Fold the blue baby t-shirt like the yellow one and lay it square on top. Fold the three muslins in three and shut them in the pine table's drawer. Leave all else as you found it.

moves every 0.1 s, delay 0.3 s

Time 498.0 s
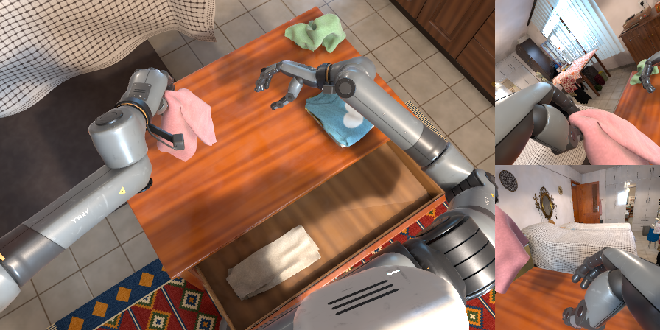C568 R512721382437570468440481577041t516518623i526575625m506576625r485576621e614699310 L457684358504595529488530405000t518457621i525441625m506441625r487448621e410627243

R504503500504499494500 L496515506498513501500
R503503500503500494500 L499516506498513500500
R502502500503500495500 L499515505498511500500e552442537
R503502500503500496500 L493508506499508502500e554452535
R503503499503499496500 L491506505499509503500e534480525
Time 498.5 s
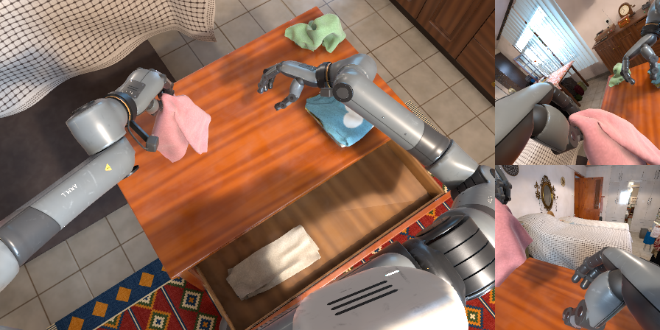C568 R514722382445579472437482576041t516518623i526575625m506576625r485576621e616696311 L455692360510597523464526410000t518457621i525441625m506441624r487448621e414620248

R502503498504499494500 L493514503498512502500e512505519
R500502498505499493500 L492521503497515501500e500519517
R500503498506499493500 L491523505497516501500e498524517
R502504499506499492500 L493523505497515502500e498526517
R504504499505499492500 L496522505498515502500t503475487e500526517
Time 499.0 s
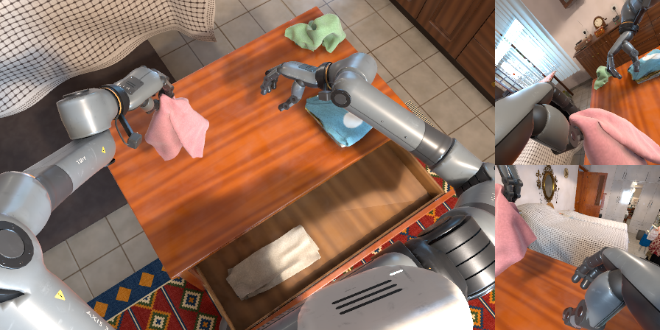C568 R516723382453585477435484574041t516518623i526575625m506576625r485576621e617695312 L452698363512597519445522419000t518457621i525441625m506441624r487448621e433604264

R503503498505499493500 L496521505498514502500e501527516
R501503498506499494500 L495521504498511502500e500526513
R500503498505500494500 L496521503499509502500e499524509
R500504498504500494500 L497520501499507502500e498521506
R500504499504499495500 L500519500499504501500e497518503
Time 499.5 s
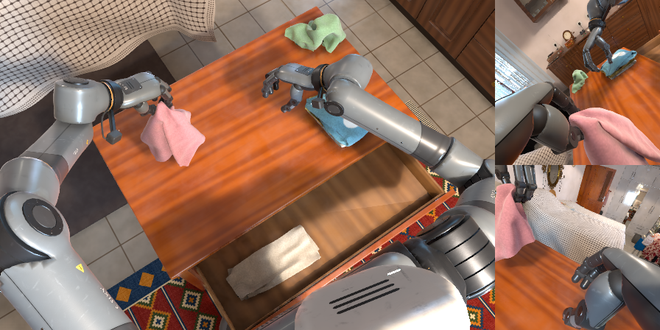C568 R517725381466593486431485571041t516518623i526575625m506576625r485576621e618693313 L448710366513599511424516437000t518457621i525441625m506441624r487448621e432619273

R500504500504499497500 L501517498499502501500e496514501
R500504499504499497500 L503518496499502502500e494513498
R500504499503499497500 L504518493e493509496
R499504499503499497500 L505518490499501501500e491509494
R499504499503499497500 L506518489499501501500e491507492
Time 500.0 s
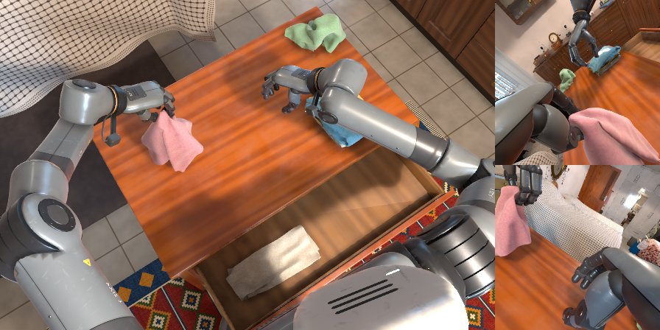C568 R517727381474596493429486569041t516518623i526575625m506576625r485576621e618693313 L448720366511599507418513445000t518457621i525441625m506441624r487448621e431631277

R500504499503499497500 L507517487499502501500e492505493
R500504500503500498500 L508517486e491505491
R500504500502500498500 L509516486500501501500e490506491
R500504499502499498500 L508516485499501501500e491505491
R500503499502499498500 L508515486499500501500e493503493
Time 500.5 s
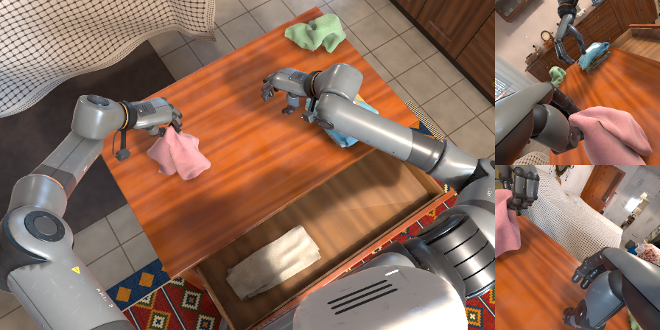C568 R517729381480598499427486567041t516518623i526575625m506576625r485576621e618693313 L451729360508599505416510447000t518457621i525441625m506441624r487448621e427637274

R500503499502500498500 L509515486499500501500
R500502500502500498500 L509513487
R500502500 L508513487499500501500
R500502500502499499500 L508512486499500502500
R499502500502499499500 L508512486
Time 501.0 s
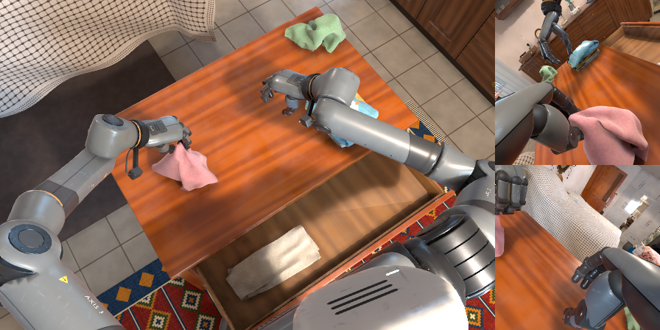C568 R517730381484599502426486566041t516518623i526575625m506576625r485576621e617693313 L456737352507600504415508447000t518457621i525441625m506441624r487448621e423640270

R500502499501500499500 L508512486
R500502499501500499500 L508512486499500501500
R500502499502499498500 L509511485
R500502500 L510511485499499501500
R500502500501500499500 L510511485
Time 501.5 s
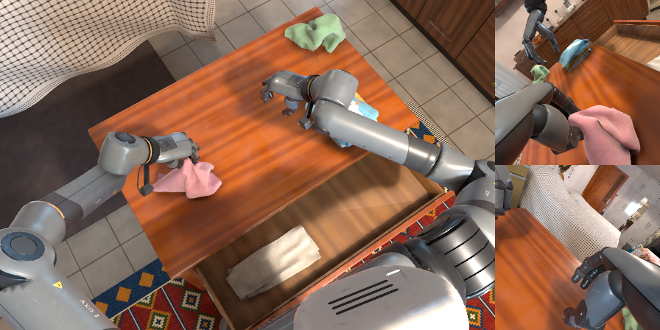C568 R517730381486599505426486565041t516518623i526575625m506576625r485576621e617694313 L460743344504600503415505447000t518457621i525441625m506441624r487448621e420641267

R499502500501500499500 L509511484500499501500
L509510484500499501500
R500501500501500499500 L510509484499499501500
L510509483
R500501500501499500500 L509509483499499501500
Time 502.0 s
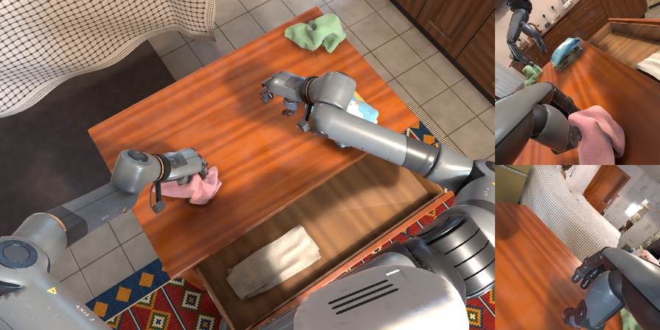C568 R517731381488599507425486564041t516518623i526575625m506576625r485576621e617694313 L465749336502600502416503446000t518457621i525441625m506441624r487448621e418642265

L509508484
L508506487500499501500
L507505489
L505504492499499500500
L503503495
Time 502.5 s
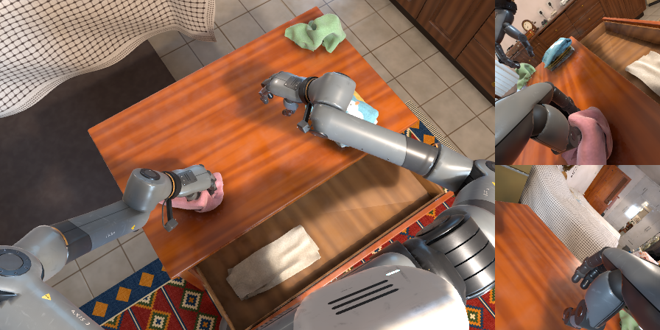C568 R517731381489599508424486563041t516518623i526575625m506576625r485576621e617694313 L471753327501600501417501444000t518457621i525441625m506441624r487448621e416644262

hold
L500501499
hold
hold
hold
hold
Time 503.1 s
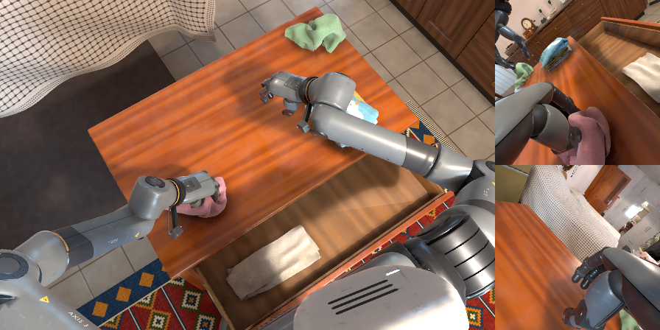C568 R517731381489599508424486564041t516518623i526575625m506576625r485576621e617694313 L472754324500600500418500443000t518457621i525441625m506441624r487448621e415644261

R499502499 L501502500t503477489i499518493m500510496
R499502499501499499500 L501503499t502483493i499515495m500508497
R499501499 L500503499t501485493i499513495m500507497
R498501499500498500500 L500503500500499500500t501490496i499510497m500505498r500498500
R497502498500498500500 L500504500t499500500i500503499m500501499r500495500
R497503498500498500500 Lt499509502i500497500m500497500r499492500
R497503497500497500500 L500503499i500498500m500498500
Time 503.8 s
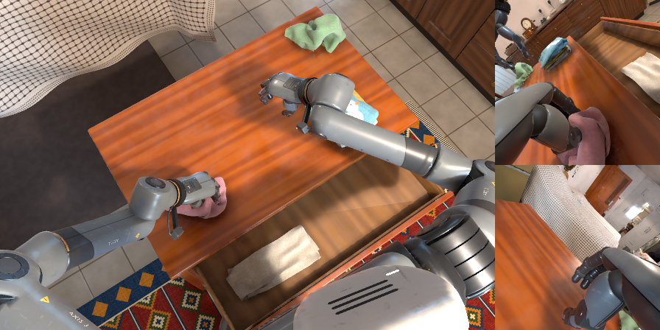C568 R517731381490599509423486563041t516518623i526575625m506576625r485576621e616694313 L472754324500600500418500443000t518458622i525442625m506441625r487448621e415645261

R497502497500496500500 Lt500512501i501493500m500495500r499493500
R496502498500496500500 Lt500505501i500498500m500498500r500497500
R496503498500496500500 L499501500t500506500i501494500m500494500r499494500
R495504497500496500500 L499501501t500502500i500498500m500498500r500497500
R494504496500496500500 L499500501t500506500i501494500m500494500r499493500
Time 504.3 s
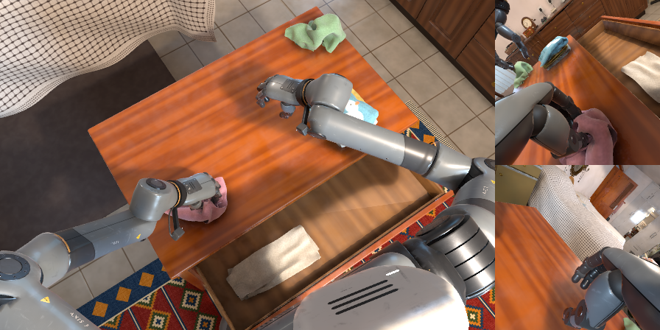C568 R515732379489599508420486558041t516518623i526575625m506576625r485576621e616693314 L473755323500600500418500442015t517469624i525437625m506438624r486438621e415646260

R493503496500495500500 L500500501t500502500i500498500m500498500r500498500
R493503496500495500500 L500500501t500506500i501494500m500494500r499494500
R493504496500495500500i500499500m500499500 L499499501t500502500i500498500m500498500r500499500
R493505495500494500500 L499499502t500505500i500495500m500495500r500495500
R492504496500494500500t500501500r500499500 L499498502t500502500i500499500m500498500r500499500
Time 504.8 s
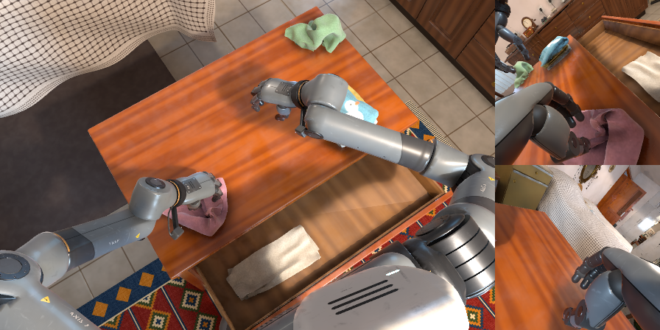C568 R512733378489599508415486551041t516518623i526575625m506576625r485576621e615693316 L472755324500600500418500442026t517475624i525432625m506432625r485431621e415646261

R492505495500493500500 L498496502t500504500i500496500m500496500r500496500
R492505494500493500500 L497493502t500502500i500498500m500498500r500498500
R491505494500492500500 L497489502t500503500i500497500m500498500r500497500
R490505493500491500500 L496485503500499500500m500498500
R491506493500491500500 L495484504
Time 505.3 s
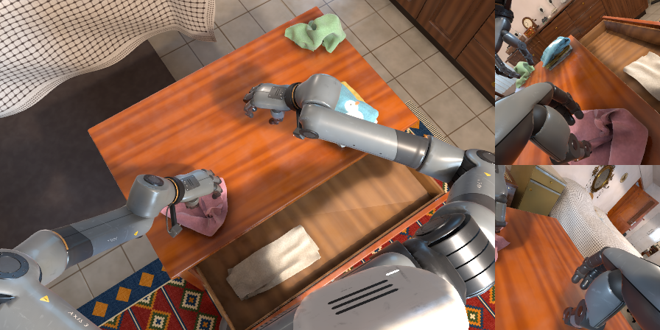C568 R507736375488599506409486540040t516519623i526575625m506575625r485575621e613692318 L471753325500600500418500442037t517480624i526427625m506426625r485426621e416644261

R491506493500492500500i500499500 L493486504
R491505492500492500500m500499500 L493490504500499500500
R491504492500492500500 L493493504
R491505493499493500500 L491497504500499500500
R492504494499494500500r500499500 L489500504m500501500
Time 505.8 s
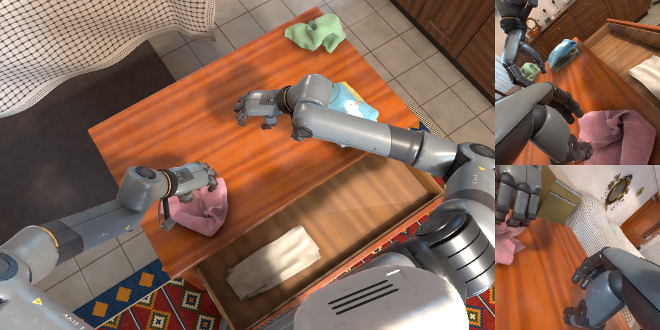C568 R502738371487599505404487525039t516519623i526574625m506575625r485575621e611691321 L468745327500600500419500442041t517482624i526424625m506424625r485424621e416637260

R492504495500494500500t500501500 L487502503500499500500
R492504494500494500500 L485502503500498500500i500501500r500501500
R492504494500494500500 L483503502500498500500t500499500
R493503494500494500500t501500500i500499500 L481503502500498500500
R493502495500495500500t500501500 L480504502500498500500t500495500i500502500m500502500r500501500
